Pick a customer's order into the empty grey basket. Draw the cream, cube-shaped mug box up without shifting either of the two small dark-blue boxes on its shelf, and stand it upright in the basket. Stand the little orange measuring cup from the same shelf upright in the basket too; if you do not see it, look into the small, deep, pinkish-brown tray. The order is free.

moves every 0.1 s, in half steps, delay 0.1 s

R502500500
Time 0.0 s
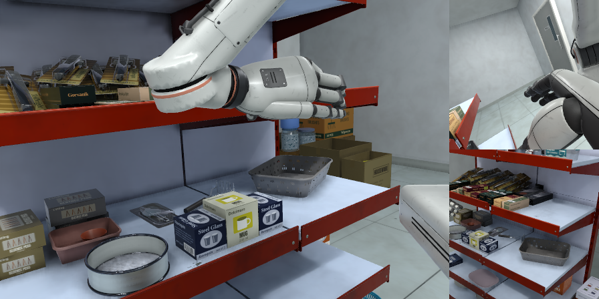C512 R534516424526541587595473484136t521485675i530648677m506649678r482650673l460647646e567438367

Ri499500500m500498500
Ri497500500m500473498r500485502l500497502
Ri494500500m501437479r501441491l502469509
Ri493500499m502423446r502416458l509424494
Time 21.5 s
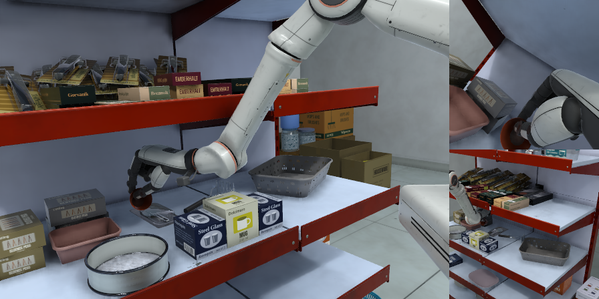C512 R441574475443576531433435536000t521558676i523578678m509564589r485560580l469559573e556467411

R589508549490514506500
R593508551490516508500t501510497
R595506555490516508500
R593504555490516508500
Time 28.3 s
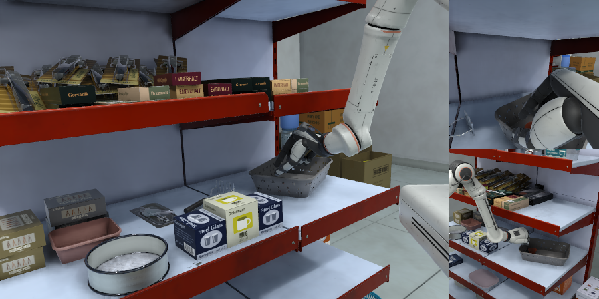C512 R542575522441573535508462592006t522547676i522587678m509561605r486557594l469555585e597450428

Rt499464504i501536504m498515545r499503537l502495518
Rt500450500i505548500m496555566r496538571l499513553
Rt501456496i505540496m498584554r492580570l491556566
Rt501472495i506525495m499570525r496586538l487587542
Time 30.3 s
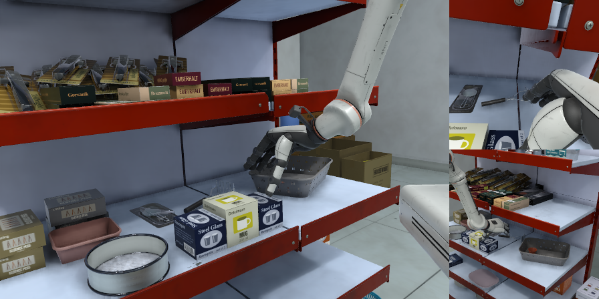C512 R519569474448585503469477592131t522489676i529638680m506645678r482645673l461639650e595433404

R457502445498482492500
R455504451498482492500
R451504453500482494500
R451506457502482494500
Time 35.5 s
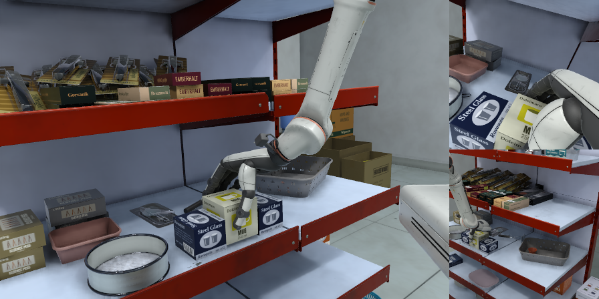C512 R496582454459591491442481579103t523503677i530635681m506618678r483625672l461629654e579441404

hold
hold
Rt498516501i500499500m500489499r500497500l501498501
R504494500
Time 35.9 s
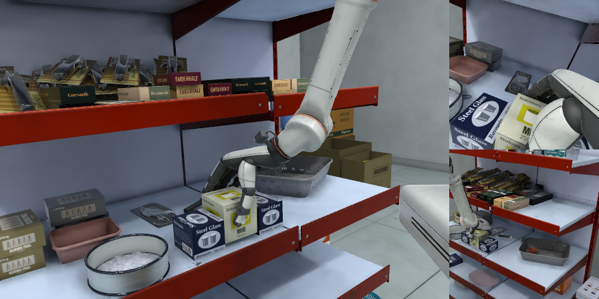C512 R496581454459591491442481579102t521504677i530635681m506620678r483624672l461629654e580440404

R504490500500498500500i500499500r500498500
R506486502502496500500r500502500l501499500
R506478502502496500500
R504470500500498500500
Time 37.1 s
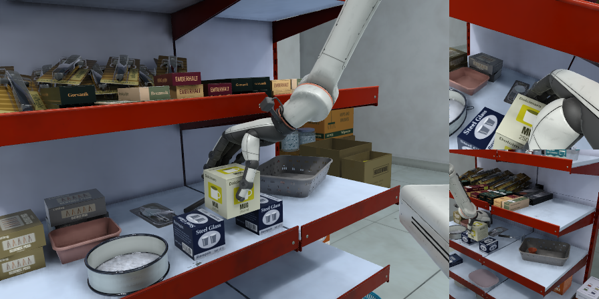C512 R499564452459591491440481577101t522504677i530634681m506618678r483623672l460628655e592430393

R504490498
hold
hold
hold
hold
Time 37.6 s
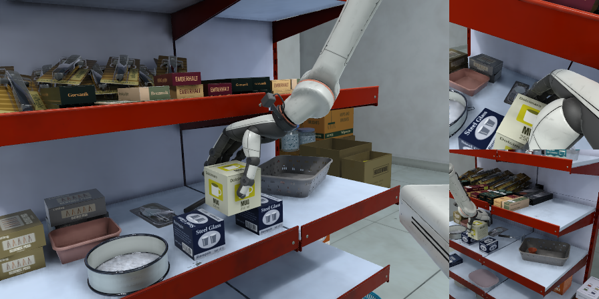C512 R499563452459591491440481577101t521504677i530634681m506619678r483623672l460629654e592430393

R522496504502500502500
R544494507504498504500
R560494509506498508500
R564494511506498508500
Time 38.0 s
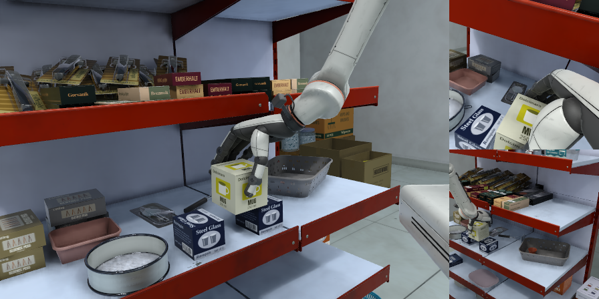C512 R505562453457590492440478576101t521504677i530634681m506619678r483623672l460629654e595429393

R566494509506496508500
R566494509508496508500
R570496513508498510500
R572494519508498510500
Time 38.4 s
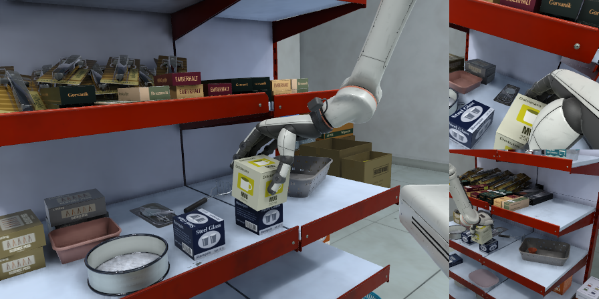C512 R521561456450586498440467573101t521504677i530634681m506619678r483623672l460629654e602428395

R574496529510498512500
R578496537512498514500
R579498547516500514500
R573498555518504516500
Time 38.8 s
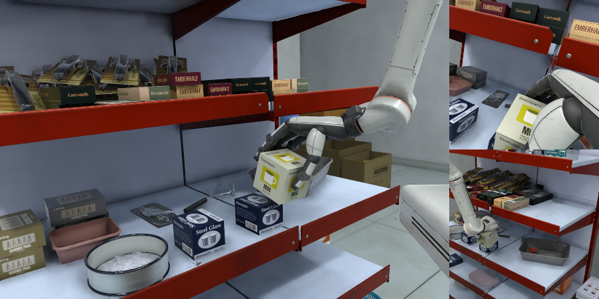C512 R535560462442581504443456569101t521504677i530634681m506619678r483623672l460629654e607429401

R569502565520506516500
R565504575522510516500
R557502581524514514500
R549502583524516512500
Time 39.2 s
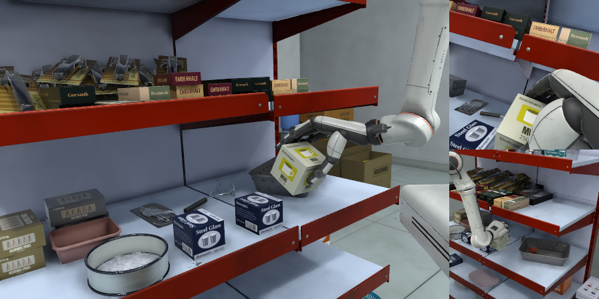C512 R550560481433570523455436563101t521504677i530634681m506619678r483623672l460629654e614439419

R537500586520516510500
R529498586518516508500
R519496580516514506500
R511494574512514504500
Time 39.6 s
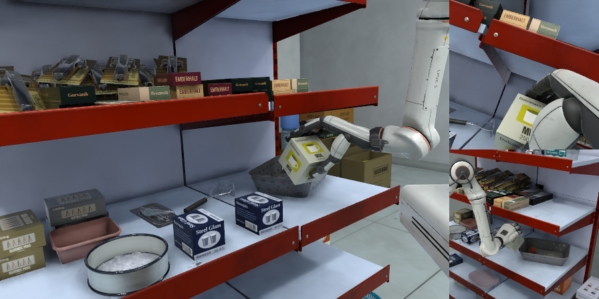C512 R557560500432562540466426557101t521504677i530634681m506619678r483623672l460629654e617447429

R507494570508512502500
R503496564506510502500
R501496562504510502500
R501498562502510502500
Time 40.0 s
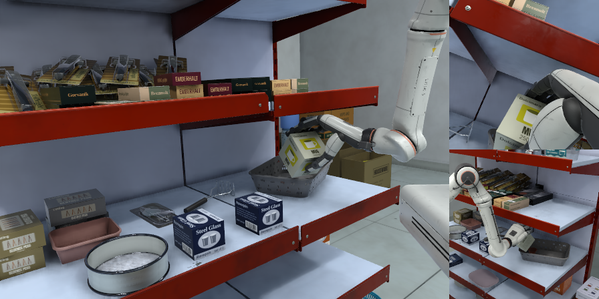C512 R558560514434559547471423556101t521504677i530634681m506619678r483623672l460629654e616451433

R501500566502510500500
R499502570498512500500
R499504574496512500500
R501506578492514498500
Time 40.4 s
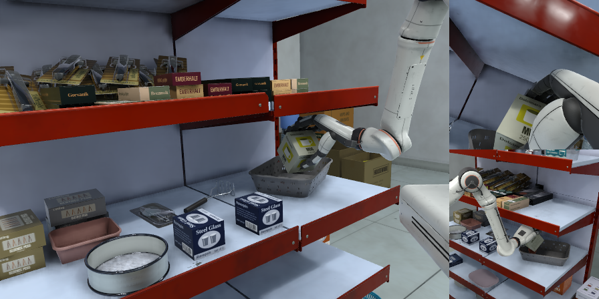C512 R558561532438559551476424560101t521504677i530634681m506619678r483623672l460629654e614457437

R505510582486516496500
R505514582482518494500
R507518572480518494500
R507520558478518494500
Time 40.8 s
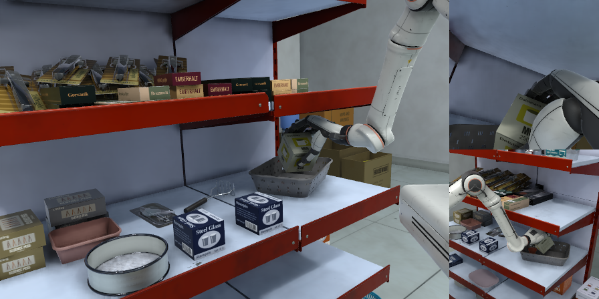C512 R560566550445568549481433572101t521504677i530634681m506619678r483623672l460629654e612461440

R509520546478518494500
R508520536478516492500
R506524528478516492500
R504526524480516494500
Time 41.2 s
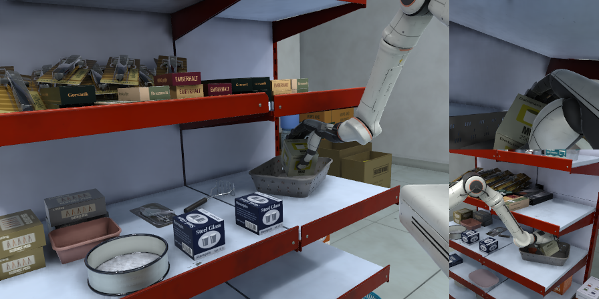C512 R562573559453578541488448584101t521504677i530634681m506619678r483623672l460629654e610462440

R504526518482512494500
R504520512486510494500
R502516506492506496500
R502516502496504498500
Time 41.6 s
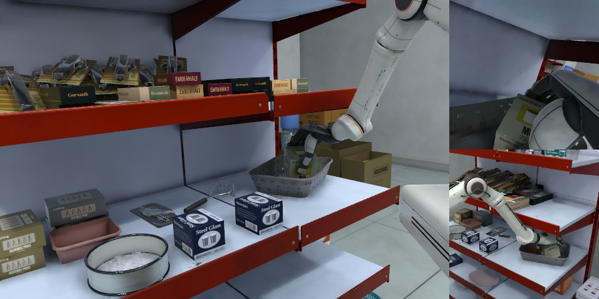C512 R563579562458584535492458591101t521504677i530634681m506619678r483623672l460629654e608465442

R502508502
hold
hold
hold
R502498498t500508500m500495499l501500500
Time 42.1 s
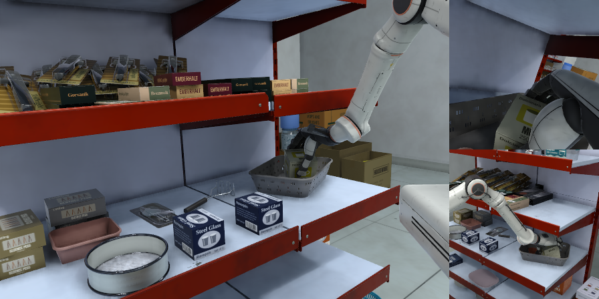C512 R563581563459584535493459591101t521504677i530634681m506619678r483623672l461629654e608466442

Rt501500500m500499500l499500500
Rt500499500i500501500m500501500r500501500l500501500
Rt499499500i500502500m500502500r500502500l500502499
Rt499499500i500503500m500502500r500503500l500503499
Rt499498500i500503500m500502500r500504500l500503499
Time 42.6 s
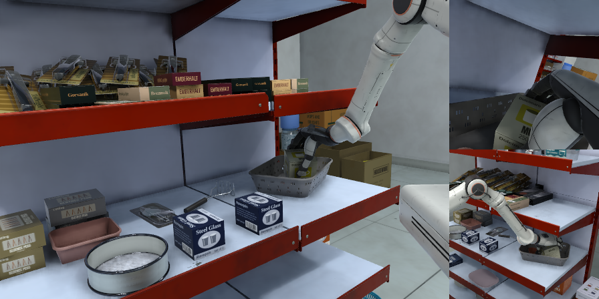C512 R564581563459584535493459591105t522502677i530635681m506621678r483624673l460630654e608466442

Rt500491500i500506498m500512499r500513500l500510496
Rt500487500i500508498m500523500r500521500l500512494
Rt500486498i500509497m500526499r500516500l501511494
Ri500506498m500516499r500510500l500510495
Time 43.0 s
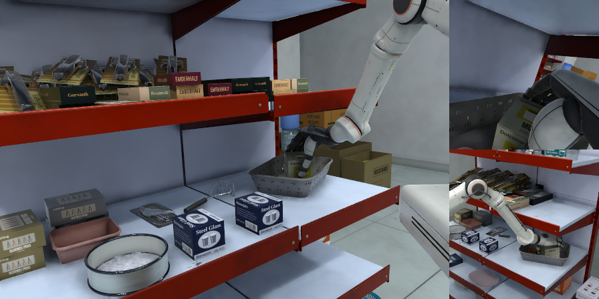C512 R564581563459584535493459591130t521490677i530644678m506640679r482643673l461640650e608466442

Rt500496499m500505499r500505500l499507496
Ri500502500
hold
hold
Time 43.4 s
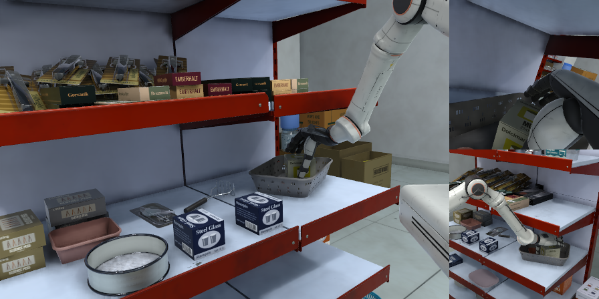C512 R563581563459584535493459591136t521484675i530648677m506650677r482650673l461643648e608466442

hold
hold
R500490496504500500500
R500476496510500500500
R502464492514500502500
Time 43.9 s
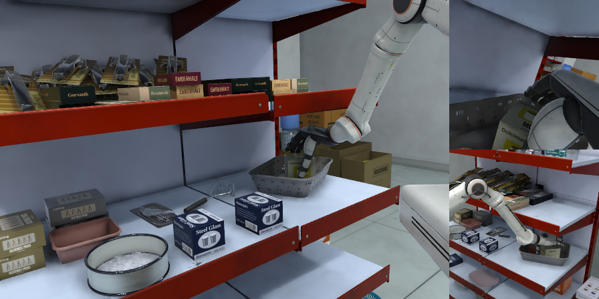C512 R563579562459583538493455589136t521484675i530648677m506650677r482650673l461643648e607465442

R508458486516500504500
R516460474516500504500
R524460460514498504500
R533466446510498504500
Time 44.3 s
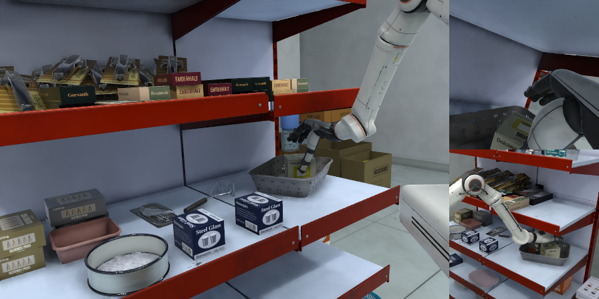C512 R565571559458577547494446584136t521484675i530648677m506650677r482650673l461643648e608461439

R543472437504498504500
R545482435500498504500
R543488439
R545492441
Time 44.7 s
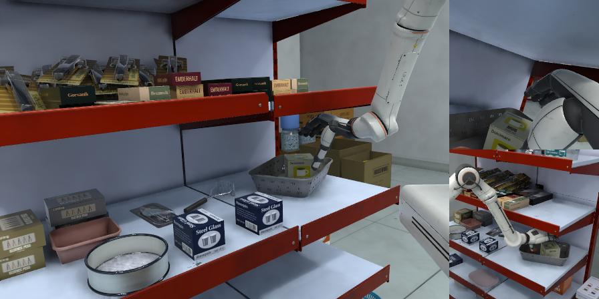C512 R574565546456574550495442582136t521484675i530648677m506650677r482650673l461643648e613452433

R551494437
R557496431
R557496429
R557494429498500498500
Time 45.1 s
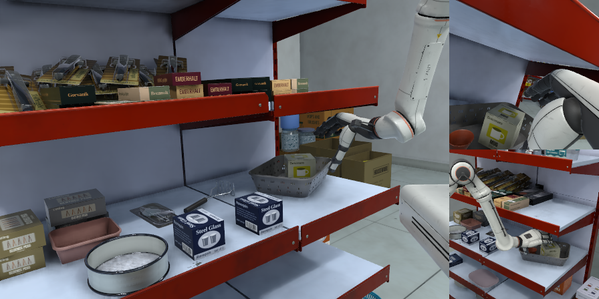C512 R586564530455574550495442582136t521484675i530648677m506650677r482650673l461643648e620445426

R557490429
R557486427
R557484425498500498500
R549484429
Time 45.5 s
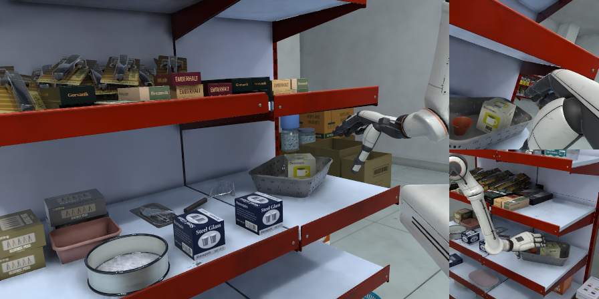C512 R597561516457575550495442582136t521484675i530648677m506650677r482650673l461643648e625440421

R537486442
R524492462
R510498482498500500500
hold
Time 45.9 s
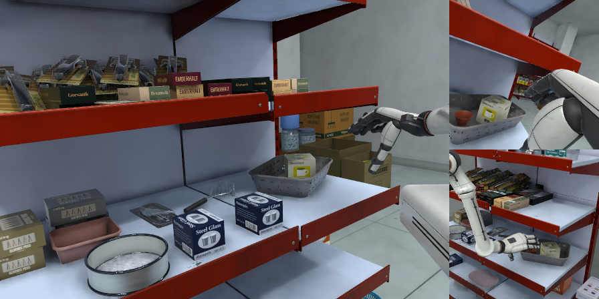C512 R604559506458575550495443582136t521484675i530648677m506650677r482650673l461643648e630435413

hold
R502498498
hold
hold
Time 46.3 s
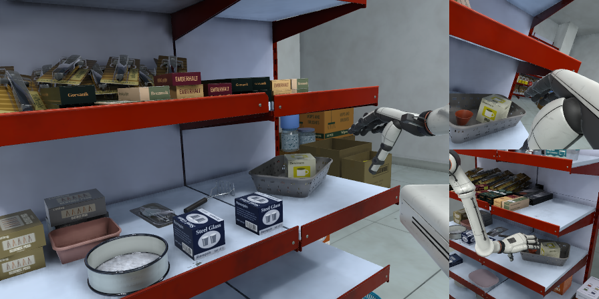C512 R604559505457576550495443582136t521484675i530648677m506650677r482650673l461643648e630435412

hold
hold
hold
hold
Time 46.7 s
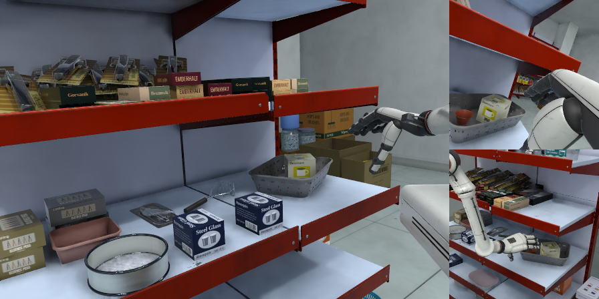C512 R604559505457576550495443582136t521484675i530648677m506650677r482650673l461643648e630435412

hold
hold
hold
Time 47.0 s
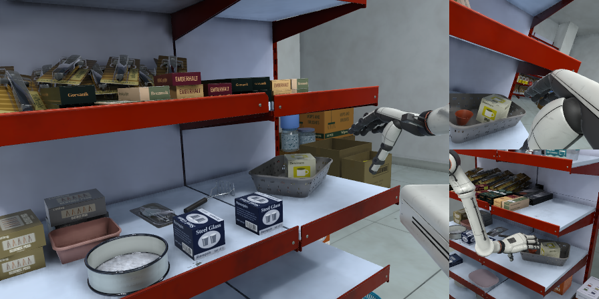C512 R604559505457576550495443582136t521484675i530648677m506650677r482650673l461643648e630435412

hold
hold
hold
hold
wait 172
done
